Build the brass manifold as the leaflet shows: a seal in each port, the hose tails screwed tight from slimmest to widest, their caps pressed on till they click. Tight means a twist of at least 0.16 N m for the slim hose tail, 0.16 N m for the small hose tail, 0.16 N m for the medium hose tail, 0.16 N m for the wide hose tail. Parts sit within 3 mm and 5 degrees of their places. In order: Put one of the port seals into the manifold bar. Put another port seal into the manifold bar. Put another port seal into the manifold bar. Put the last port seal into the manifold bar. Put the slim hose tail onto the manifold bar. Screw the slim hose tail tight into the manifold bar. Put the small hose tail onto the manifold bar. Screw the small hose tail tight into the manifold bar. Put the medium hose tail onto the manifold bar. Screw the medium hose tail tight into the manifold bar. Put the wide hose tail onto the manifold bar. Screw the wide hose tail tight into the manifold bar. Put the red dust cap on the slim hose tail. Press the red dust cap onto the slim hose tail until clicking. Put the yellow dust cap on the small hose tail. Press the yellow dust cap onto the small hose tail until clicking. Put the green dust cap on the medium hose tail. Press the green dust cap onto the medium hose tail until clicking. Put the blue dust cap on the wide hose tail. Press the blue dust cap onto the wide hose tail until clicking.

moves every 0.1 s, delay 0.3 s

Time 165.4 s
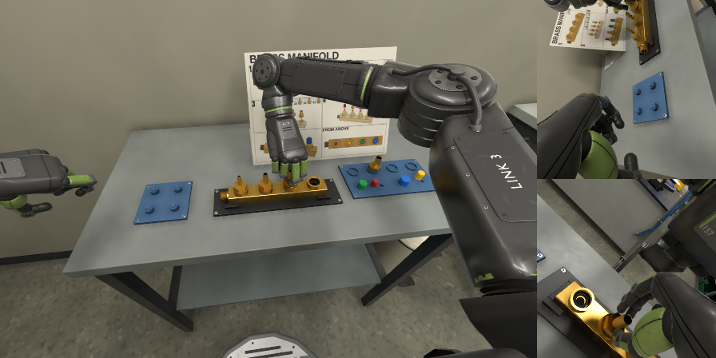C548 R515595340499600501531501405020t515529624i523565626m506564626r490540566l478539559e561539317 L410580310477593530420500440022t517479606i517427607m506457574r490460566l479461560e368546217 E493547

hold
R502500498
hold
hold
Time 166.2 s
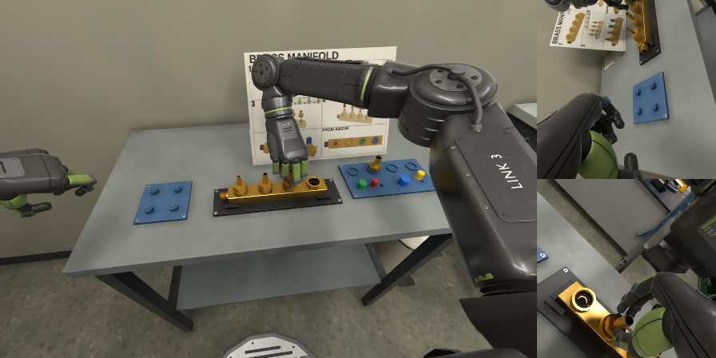C548 R515595340500600501531501405020t515529624i523565626m506564626r490540566l478539559e561539317 L409580310477593530420500440022t517479606i517427607m506457574r490460566l479461560e367546217 E493547

Rt500502500i500494500m500494500
Rt500499500i500494500m500494500
Rm500499500
Rt501506498i499498498m500498498
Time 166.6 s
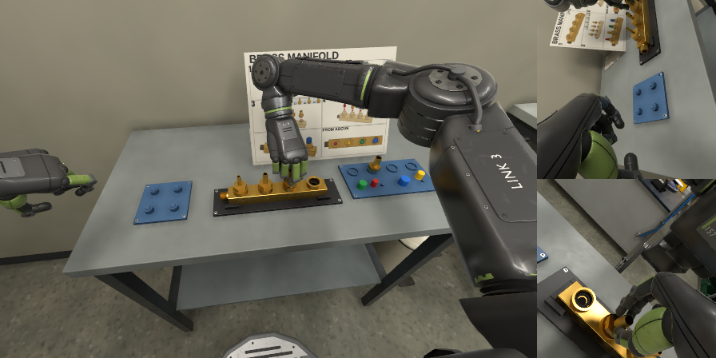C548 R515595340500600501531501405011t515532624i524558626m506558626r490540566l478539559e561539317 L409580310477593530420500440022t517479606i517427607m506457574r490460566l479461560e368546217 E493547

Rt501513497i499496498m500496497r500500497l501500498
Rt501513497
Rt501510497r500500497l501500497
R501498499500504500500i499495498m500495498r500500497
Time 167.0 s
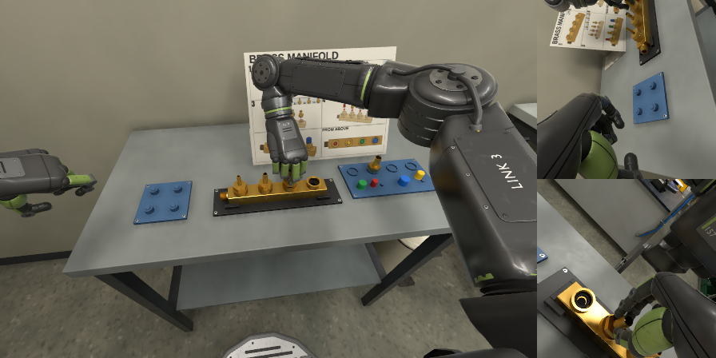C548 R515595340500600501531501405009t515533624i524557625m506557625r490540565l479539559e561539317 L409580310477593530420500440022t517479606i517427607m506457574r490460566l479461560e367546217 E493547

R501499499500515500500l500500498
R501499499500529501500r500500497l500500498e516501499
R501499499500542501500
R501499499500550500500r500501497l500501498e537498493
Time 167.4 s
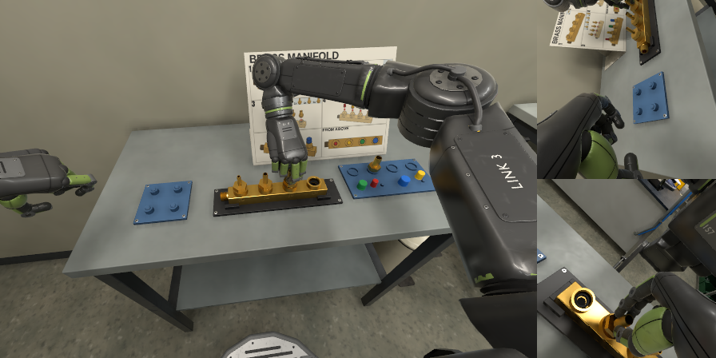C548 R515595340500600501521501402008t515534624i524557625m506557625r490540561l479539556e562539317 L409580310477593530420500440022t517479606i517427607m506457574r490460566l479461560e368546217 E493547

R501499499500554500500
R501498499500555500500t502510497r500501498l500501498e546493485
R501498499500555501500t503511497i498495498m499494497r500501498l500501498
R501499499501555501500t503513496i498494498m499493497e545489477
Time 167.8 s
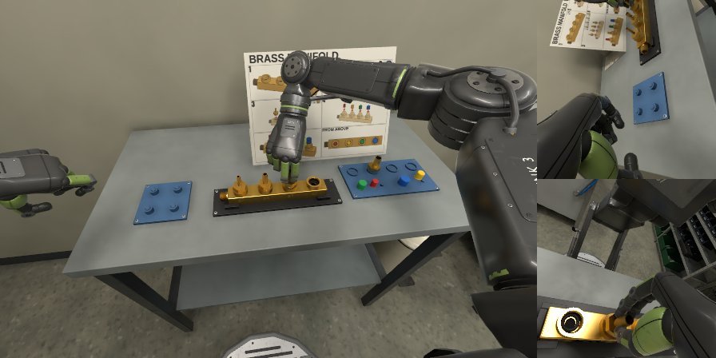C548 R515596340501600501454501411008t514534624i524556625m506557625r490540558l478540553e577539314 L409580310477593530420500440022t517479606i517427607m506457574r490460566l479461560e367546216 E493547

R501499499501555501500r500501499l500501499
R501498499500553501500r499501499e529477476
R501499500500548501500r499502499
R501499500500543500500t504513496e503462482
